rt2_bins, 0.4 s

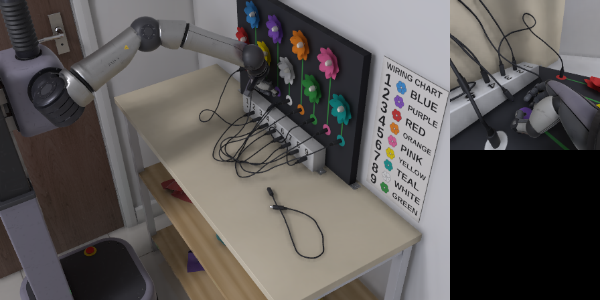R 682 -204 119, 60 -30 -75, 0 93 -38, 12, tips 14 22 91, 14 57 92, 5 37 62, -8 33 55. Base. Camera -100 -1376 1013, 36 70 -62, 87 -50 -6

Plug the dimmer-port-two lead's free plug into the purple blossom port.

0 125 128 122 145 120 145 214 128 128 128 128 128 128 128 128 128 128 128 128 128 128 128
